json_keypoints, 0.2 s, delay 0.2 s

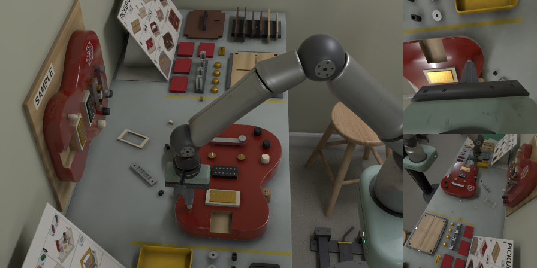R 596 63 92, 0 0 -100, 100 0 0, 0. Base. Camera 458 931 1207, 8 -70 -70, -100 -10 -2
{"arm": {"points": [595.9, 63.1, 211.5, 586.3, 63.1, 91.5, 606.3, 63.1, 91.5]}, "base": [0.0, 0.0, 0.000]}

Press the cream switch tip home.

{"arm": {"points": [590.7, 51.2, 223.5, 580.3, 54.5, 103.6, 600.3, 54.2, 103.5]}}
